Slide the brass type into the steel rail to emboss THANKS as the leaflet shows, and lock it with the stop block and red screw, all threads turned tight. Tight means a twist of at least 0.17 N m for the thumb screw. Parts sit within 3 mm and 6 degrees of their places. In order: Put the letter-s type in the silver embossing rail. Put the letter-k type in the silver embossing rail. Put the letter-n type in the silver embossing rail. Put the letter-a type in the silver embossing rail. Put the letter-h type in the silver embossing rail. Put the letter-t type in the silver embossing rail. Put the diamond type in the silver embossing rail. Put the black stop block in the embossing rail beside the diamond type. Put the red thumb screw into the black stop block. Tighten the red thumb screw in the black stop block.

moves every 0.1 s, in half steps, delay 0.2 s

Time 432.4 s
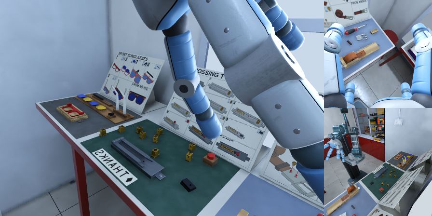C522 R528507283576564489464528411160t500407658i593500658m500593658r407500658e408482295

hold
B502500504
B506500514
B511500528
B517501541
R499500504 B522501552
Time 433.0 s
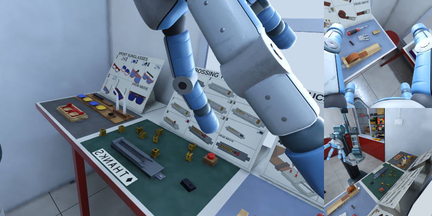C522 R528507291576564492467528410160t500407658i593500658m500593658r407500658e408482298

B526501560
B529502567
B531502573
B532502574
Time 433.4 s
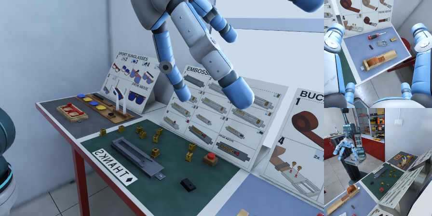C522 R524507318577564504481528406160t500407658i593500658m500593658r407500658e406482305

B531502572
B530502570
B528502563
B524502555
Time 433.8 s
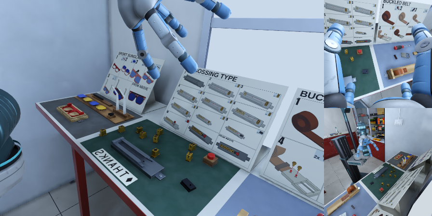C522 R512507357574564521503528404160t500407658i593500658m500593658r407500658e399482317

B519501544
B514501532
R502500498 B509501520
hold
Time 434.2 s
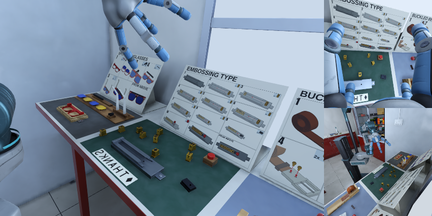C522 R497507383569564533519528406160t500407658i593500658m500593658r407500658e391482326

R504500497
hold
R500500500
hold
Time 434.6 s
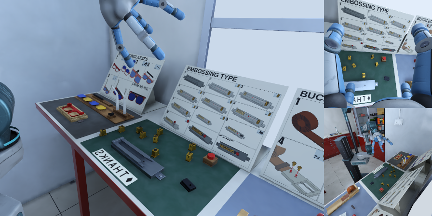C522 R496507385569564534520528406160t500407658i593500658m500593658r407500658e391482327

hold
hold
R500502500t500501500i499500500m500499500r501500500
R498512502494494499500t500512500i488500500m500488500r512500500
R498528502488486498500
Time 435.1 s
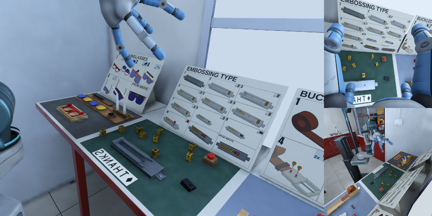C522 R496507385569564534520528406160t500407658i593500658m500593658r407500658e391482327

R495548507479474497500t500511499i489500499m500489499r511500499
R495562507471464496500t500511499i490500499m500490499r510500499
R493576509467458497500t500512500i489500500m500489500r511500500
R491584509465452495500t500513500i488500500m500488500r512500500
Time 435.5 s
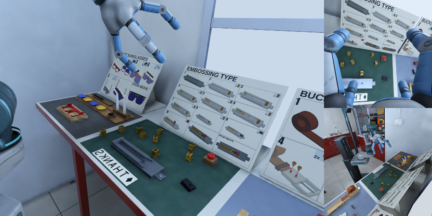C522 R495515386565567536534517407140t500421657i580500658m500580658r420500658e391483327

R489588510465450495500t500513500i488500500m500488500r512500500
R491588509467448495500t500512500i488500500m500488500r512500500
R492588511467448495500t500512500i488500500m500488500r512500500
R492588511469448495500t500511500i488500500m500488500r512500500
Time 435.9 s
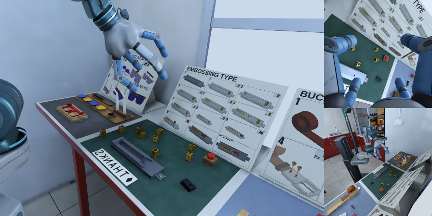C522 R493533388554575538564492424109t500438657i566500658m500566658r434500658e395482329

R492588511471446494500t500505500i489500500m500489500r511500500
R491586509473446494500t500504500i495500500m500495500r505500500
R491580509475450494500t500501500i499500500m500499500r501500500
R491572509477456495500t500508499i490500498m500490498r510500498
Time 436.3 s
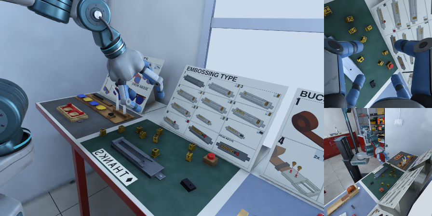C522 R491552391542582540587475458085t500449657i552500658m500552658r448500658e404480332

R495554507483466496500t500501500i499500500m500499500r501500500
R496536503490476498500t500506499i489500498m500489498r511500498
R498518500496488499500t500497501i502500501m500502501r498500501
hold
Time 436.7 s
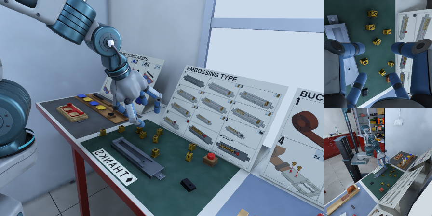C522 R489566392533586538594468490076t500453657i548500657m500548657r452500657e412479334

R500500500i505500501m500505501r495500501
hold
Rt500507500i494500500m500494500r507500500
R502502502498500502500t500513500i488500500m500488500r512500500
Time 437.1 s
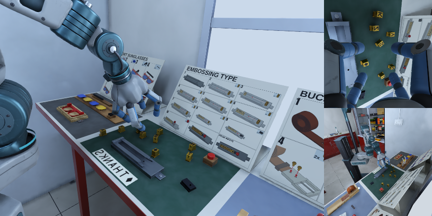C522 R489568392533586538594468493079t500451658i549500658m500549658r451500658e413479334

R505504505497500505500t500513500i488500500m500488500r512500500
R510506511495502507500t500513500i488500500m500488500r512500500
R514510514493504509500t500513500i488500500m500488500r512500500
R517514520490508512500t500506500i488500500m500488500r511500500
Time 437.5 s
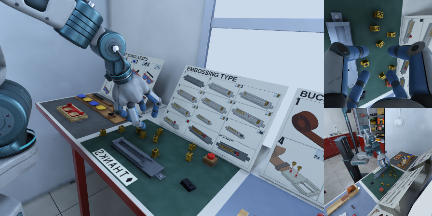C522 R490568393530588536595470493051t500466658i536500658m500536658r464500658e416478336

R522518523486508514500t500505500i494500500m500494500r506500500
R527520530483510519500t500503499i498500499m500498499r502500499
R533524533481512521500t500508497i493500497m500493497r508500497
R533530533479512521500t500501500i498500500m500498500r502500500
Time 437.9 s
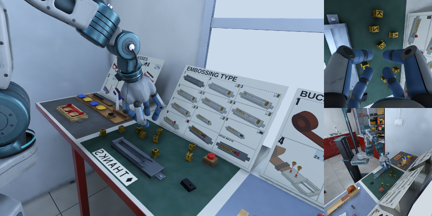C522 R494572398522594526598480490033t500475658i526500658m500526658r474500658e428479343

R529532532479512521500
R524532527481510519500t500497501
R519530519482510515500
R512526514488508512500
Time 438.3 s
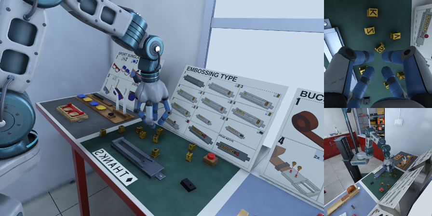C522 R500579404508599509598494483029t500476658i524500657m500524657r476500657e444485356

R510520511491506509500
R507514507493504505500
R503510504496502503500
R500504502
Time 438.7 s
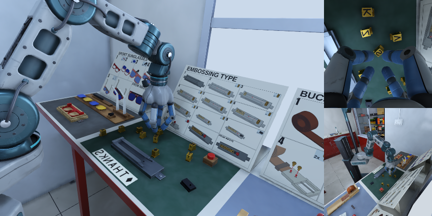C522 R502583406501600501598500479030t500475657i525500657m500525657r476500657e451490361

R502500500500500500500
hold
R500500500
R500502500i499500500m500499500r501500500
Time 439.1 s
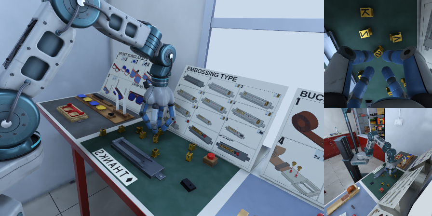C522 R503584407500600500598500479030t500475657i525500657m500525657r476500657e453491363

R498510500t500504499i494500498m500494498r506500498
R497520505t500501500i499500500m500499500r501500500
R497534505t500504498i493500497m500493497r507500497
R499544504t500499501i501500501m500501501r498500501
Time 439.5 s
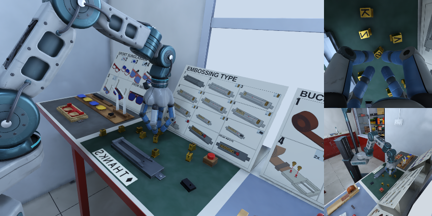C522 R502586407500600500598500479025t500478657i522500657m500522657r479500657e453491363

R498538502t500499501i502500501m500502501
R500526502t500503501i498500502m500498502r501500502
R500514500t500505500
R500506500t500505500i495500500m500495500r505500500
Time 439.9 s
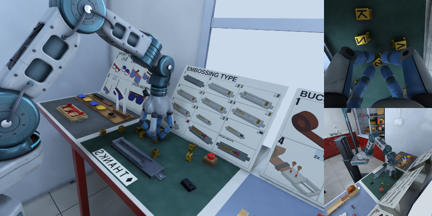C522 R502594408500600500598500479024t500478658i521500657m500521657r478500657e455494366

Rt500505500i494500500m500494500r506500500
Rt500501500i497500499m500498499r503500499
Rt500503498i492500496m500493496r508500496
Rt500507495i486500492m500486492r515500492
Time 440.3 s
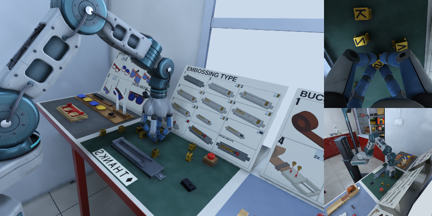C522 R502594408500600500598500479014t500484658i518500658m500517658r482500659e455494366

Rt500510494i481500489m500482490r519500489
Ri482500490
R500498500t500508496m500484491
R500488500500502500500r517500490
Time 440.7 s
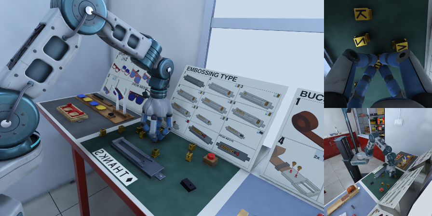C522 R502595408500600500598500479011t500485656i516500657m500515657r483500657e455494366

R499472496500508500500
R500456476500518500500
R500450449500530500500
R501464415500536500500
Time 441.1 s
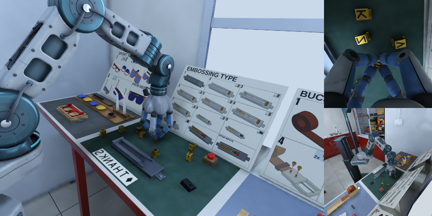C522 R502589406500600500596500472011t500485656i516500657m500515657r483500657e453492363

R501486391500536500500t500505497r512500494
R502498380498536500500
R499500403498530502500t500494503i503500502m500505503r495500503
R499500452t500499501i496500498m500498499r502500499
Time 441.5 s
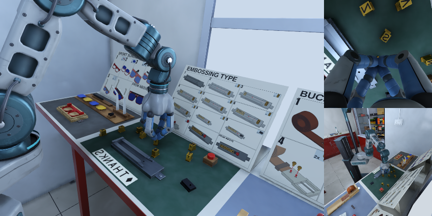C522 R502585385501600500586500448001t500489654i511500655m500510654r489500654e448485352

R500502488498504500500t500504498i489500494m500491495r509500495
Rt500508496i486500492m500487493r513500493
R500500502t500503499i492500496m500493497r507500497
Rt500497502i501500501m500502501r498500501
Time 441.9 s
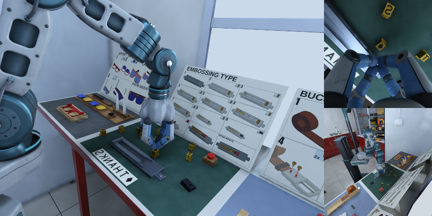C522 R502585378500600500582500442003t500488654i510500655m500510654r489500654e446484349

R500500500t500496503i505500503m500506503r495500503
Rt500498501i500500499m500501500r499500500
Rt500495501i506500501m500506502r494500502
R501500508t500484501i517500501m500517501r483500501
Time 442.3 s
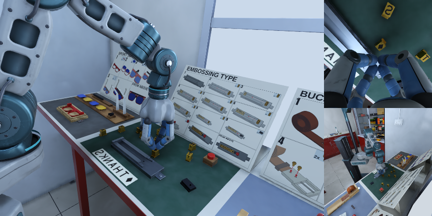C522 R502585378500600500582500442009t500485657i513500656m500514656r486500656e447484349

R501498520
R503496544
R504496568i505500500
R504496582
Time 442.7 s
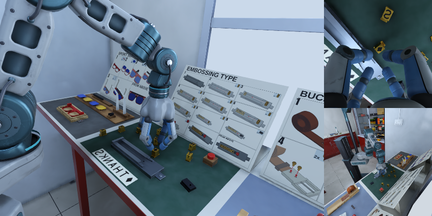C522 R502584383500600500582500442040t500470658i528500657m500529657r471500657e448485351

R505496584
R504496568
R503498544
R501498522
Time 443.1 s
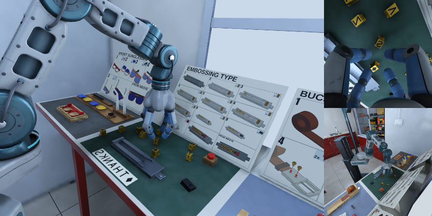C522 R503584398500600499582500442042t500469658i530500657m500531657r469500657e450488358

hold
hold
hold
R500504500502490500500t500506500i495500500m500495500r505500500
R498510502500478500500
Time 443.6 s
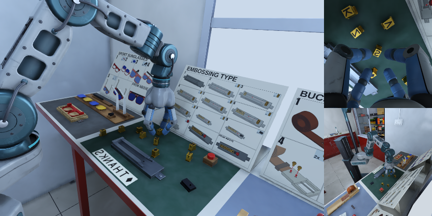C522 R504583402500600500582500442042t500469658i530500657m500531657r469500657e452490361

R499520504500462500500t500506500i495500500
R497528505500450500500i496500500m500496500r505500500
R495536505500462500500t500504498i495500498m500495498r505500498
R496538503500484500500t500501500i498500500m500498500r502500500
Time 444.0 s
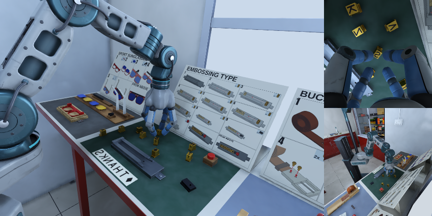C522 R503586403500600500590500456032t500475658i526500657m500526657r474500657e452491361

R498532500
R500522500t500503501i496500501m500497501r504500501
R500510500t500505500i491500500m500490500r510500500
R500504500t500506500i495500500m500493500r505500500
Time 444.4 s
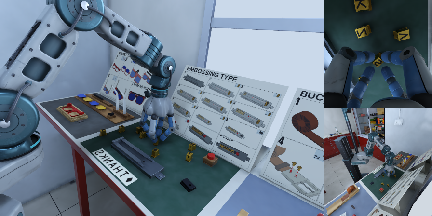C522 R503594403500600500596500472027t500478658i523500657m500523657r477500657e455493364

Rt500506500i495500500m500495500r505500500
Rt500501499i497500499m500498499r503500499
Rt500504497i491500496m500492496r509500496
Rt500508495i484500491m500486492r516500491
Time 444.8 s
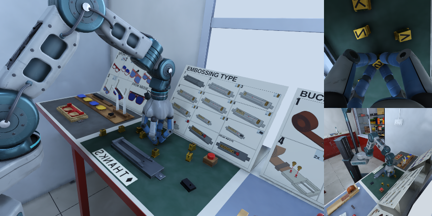C522 R503595403500600500596500472014t500484657i518500658m500517658r482500658e455493364

Rt500510494i481500489m500483490r519500489
Rt500509495m500484491
R500498500r518500490
R500484500500502500500t500508496
R501466492500508500500
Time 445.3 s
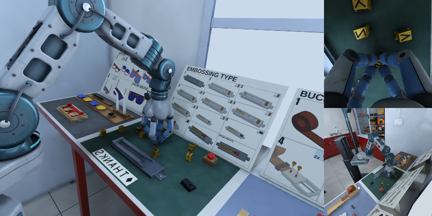C522 R503595403500600500596500472011t500486656i517500657m500515656r483500657e455493364

R500454462500522500500
R499454425500534500500
R498468393500540500500
R499488375500540500500
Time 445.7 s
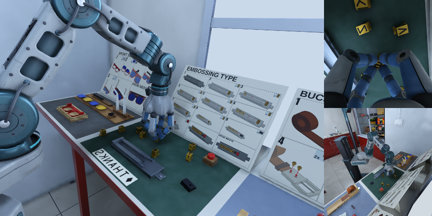C522 R503588398500600500592500461011t500485656i517500657m500515656r483500657e451488357

R499498373498538502500
R498500383498534502500
R499504417498526500500
R499508452498516500500
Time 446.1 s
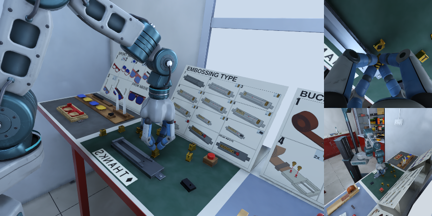C522 R502585376500600501580500439011t500485656i517500657m500515656r483500657e446483348

R501506480
R501502494
hold
hold
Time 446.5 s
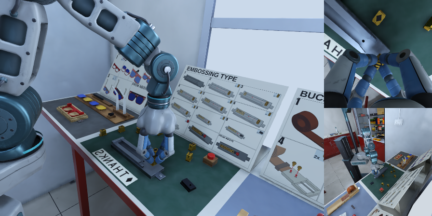C522 R502586363500600500571500429011t500485656i517500657m500515656r483500657e445482343

R493508507
R488518514
R485526519
R483528521t500507497
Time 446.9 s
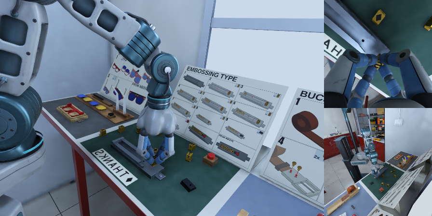C522 R501587364500600500571500430011t500485656i517500657m500515656r483500657e445482344

R474518526
R465506534
R466498531
R475500524t500505498i486500493m500488494r514500493
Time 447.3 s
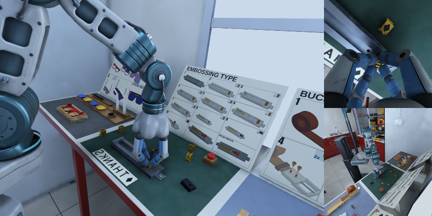C522 R497592369500600500571500430011t500485656i517500657m500515656r483500657e444483347

R486500514t500502499i495500498m500496498r505500498
R493500507t500499500i501500500m500501500r499500500
Rt500497500i503500500m500503500r497500500
Rt500495500i504500500m500504500r496500500
